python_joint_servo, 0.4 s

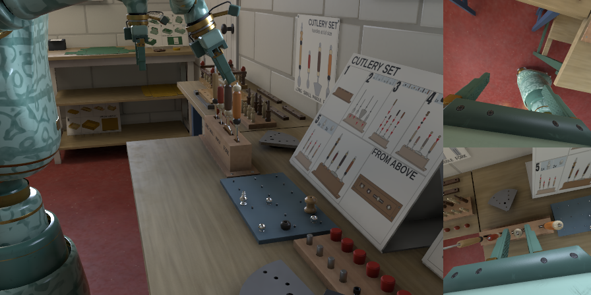R joints 114 25 -107 101 99 -84 -76, 568 -88 209, 46 0 -89, 1 -100 1, 31. L joints 134 69 -128 127 -111 96 -156, 387 317 190, 0 0 -100, 0 -100 0, 110. Torso joints 303. Base. Camera 295 -1134 402, 22 92 -33, 97 -24 -1
right.servo_j([1.990, 0.436, -1.869, 1.762, 1.722, -1.471, -1.326])
right.gripper.move(0.031)
left.servo_j([2.345, 1.208, -2.226, 2.209, -1.945, 1.675, -2.728])
left.gripper.move(0.110)
torso.move(0.303)
base.move(0.000, 0.000, 0.000)

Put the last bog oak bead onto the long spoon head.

right.servo_j([2.013, 0.494, -1.892, 1.906, 1.700, -1.490, -1.224])
left.servo_j([2.344, 1.207, -2.225, 2.209, -1.945, 1.674, -2.727])
